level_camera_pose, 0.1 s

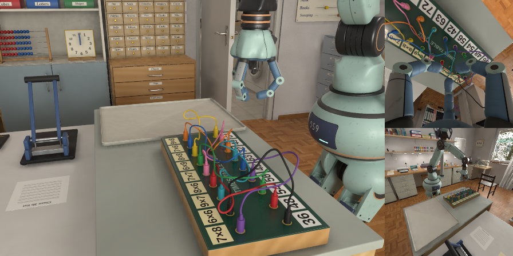R 128 204 696, 0 100 1, 40 1 -92, 28, tips 0 -22 133, 18 10 133, -19 11 132. Base. Camera 436, 0 37 93, 100 0 0
R532551424500600501540501408028t500500500i500500500m500500500 B500500500

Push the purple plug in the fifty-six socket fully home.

R534559418500600500558500418028t500499500
